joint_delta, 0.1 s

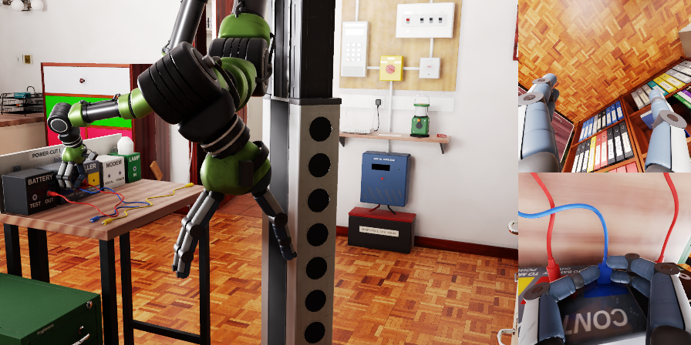R joints 28 11 68 -30 -85 -76, 449 -454 845, 10 12 -99, 60 78 16, 10, tips 0 -14 127, 12 11 130, -12 14 131. L joints 58 33 61 -36 -113 -67, 316 716 1007, 0 0 -100, -100 0 0, 126, tips 0 75 145, 12 -74 147, -12 -74 147. Torso joints 795. Base. Camera 550 1373 1261, -37 -91 -20, -93 37 1

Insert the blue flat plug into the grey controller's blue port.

R500500501500499500501t500497501i500505500m500502499 B500500500
